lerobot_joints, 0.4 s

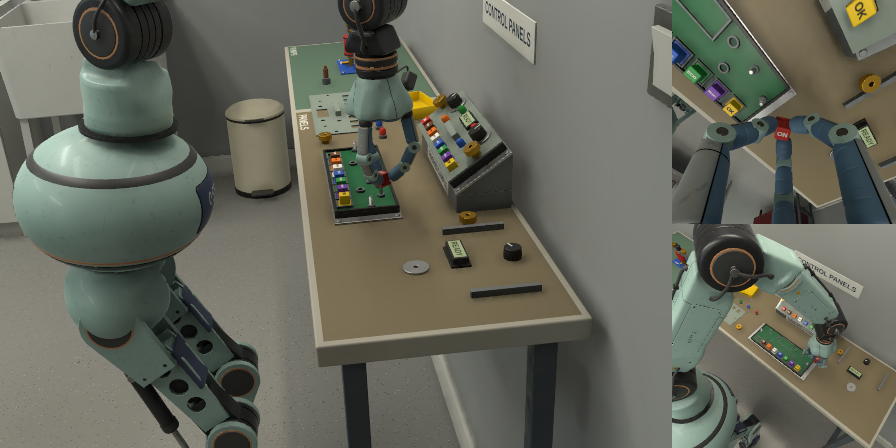R joints 33 23 115 6 36 30, 359 -239 80, 1 -1 -100, 38 -92 1, 15, tips 0 -16 145, 13 8 145, -13 8 145. Torso joints 289. Base. Camera 231 -1361 542, 4 90 -43, 99 -8 -7
{"j1.pos": 32.7, "j2.pos": 22.6, "j3.pos": 115.2, "j4.pos": 6.0, "j5.pos": 35.9, "j6.pos": 30.2, "grip.pos": 11, "thumb_x.pos": 0.0, "thumb_y.pos": -15.9, "thumb_z.pos": 145.2, "index_x.pos": 13.3, "index_y.pos": 7.5, "index_z.pos": 145.0, "middle_x.pos": -13.4, "middle_y.pos": 7.5, "middle_z.pos": 144.8, "t1.pos": 289.5, "forward.pos": 0.0, "left.pos": 0.0, "turn_left.pos": 0.0}

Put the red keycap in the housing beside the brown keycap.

{"j1.pos": 19.2, "j2.pos": 14.5, "j3.pos": 129.1, "j4.pos": 4.6, "j5.pos": 29.6, "j6.pos": 62.4, "grip.pos": 0, "thumb_x.pos": 0.0, "thumb_y.pos": -11.1, "thumb_z.pos": 143.2, "index_x.pos": 5.5, "index_y.pos": 3.7, "index_z.pos": 141.2, "middle_x.pos": -6.6, "middle_y.pos": 5.1, "middle_z.pos": 141.7, "t1.pos": 289.5, "forward.pos": -0.1, "left.pos": 0.0, "turn_left.pos": 0.0}
